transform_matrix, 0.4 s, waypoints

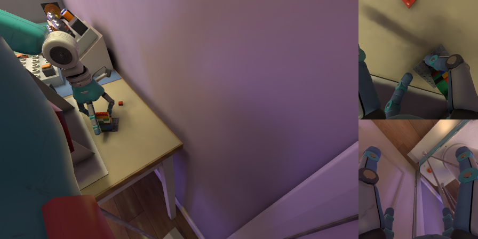R 123 -222 670, -1 0 -100, 0 100 0, 126, tips 0 -73 123, 72 0 123, 0 72 123, -72 0 123. L 202 521 833, 7 -2 -100, 88 -46 7, 30, tips 0 22 123, 96 0 108, 0 -22 123, -96 0 108. Base. Head 47 45. Camera 133 59 1188, 48 52 -71, 73 -68 0
right matrix: -1.000 -0.002 -0.013 0.123 -0.002 1.000 0.000 -0.222 0.013 0.000 -1.000 0.670; gripper: 0.126; thumb: 0.000 -0.073 0.123; index: 0.072 0.000 0.123; middle: 0.000 0.072 0.123; ring: -0.072 0.000 0.123
left matrix: 0.464 0.883 0.074 0.202 0.886 -0.464 -0.017 0.521 0.019 0.073 -0.997 0.833; gripper: 0.030; thumb: 0.000 0.022 0.123; index: 0.096 0.000 0.108; middle: 0.000 -0.022 0.123; ring: -0.096 0.000 0.108
base: 0.000 0.000 0.000
head: 0.820 0.785

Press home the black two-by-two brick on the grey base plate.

right matrix: -1.000 0.000 -0.001 0.122 0.000 1.000 0.000 -0.222 0.001 0.000 -1.000 0.671
left matrix: 0.498 0.864 0.074 0.203 0.867 -0.498 -0.018 0.521 0.021 0.073 -0.997 0.836; gripper: 0.031; thumb: 0.000 0.023 0.123; middle: 0.000 -0.021 0.124; ring: -0.096 0.000 0.109
head: 0.818 0.784
